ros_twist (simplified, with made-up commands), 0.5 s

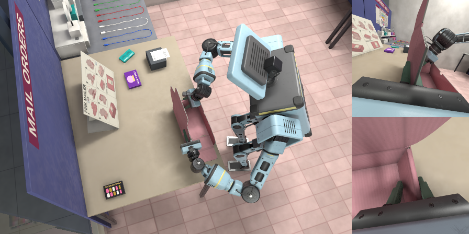R 518 -52 43, 48 -1 -88, 32 -93 19, 40. L 516 172 138, 32 -95 1, -95 -32 -3, 3. Base. Camera 600 803 1682, -2 -42 -91, -100 -2 3

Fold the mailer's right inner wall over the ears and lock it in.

right_twist: {linear: {x: 0.002, y: -0.018, z: 0.001}, angular: {x: -0.01, y: -0.01, z: 0.00}}
right_gripper: {position: 0.020}
left_twist: {linear: {x: 0.000, y: 0.000, z: 0.000}, angular: {x: 0.00, y: 0.00, z: 0.00}}
left_gripper: {position: 0.000}
cmd_vel: {linear: {x: 0.000, y: 0.000}, angular: {z: 0.000}}
